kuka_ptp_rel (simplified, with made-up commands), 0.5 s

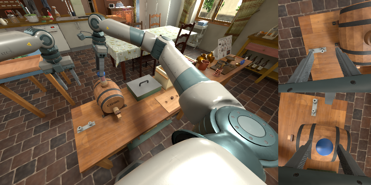R joints 91 28 -74 79 -83 95 -36, 701 -120 380, 0 26 -96, 100 -4 0, 71. L joints 104 15 -101 74 -76 86 55, 702 59 343, 1 0 -100, -3 -100 0, 62. Torso joints 745. Base. Camera 125 -45 730, 57 -38 -73, -55 -83 0

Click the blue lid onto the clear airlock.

R: PTP_REL {A1 3.64, A2 4.95, A3 1.35, A4 14.90, A5 5.55, A6 1.44, A7 11.60}
L: PTP_REL {A1 0.04, A2 -0.08, A3 0.04, A4 -0.27, A5 0.08, A6 0.13, A7 -0.18}
SET_torso({t1 -1.5})
